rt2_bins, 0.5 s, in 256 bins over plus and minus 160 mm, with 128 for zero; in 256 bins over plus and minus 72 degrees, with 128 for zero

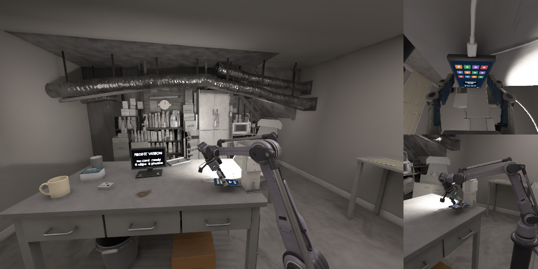R 374 -278 66, -44 -31 -84, 57 -82 1, 71. Camera 54 404 465, 57 -80 -17, -82 -58 0

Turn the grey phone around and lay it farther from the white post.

0 158 116 142 138 113 66 107
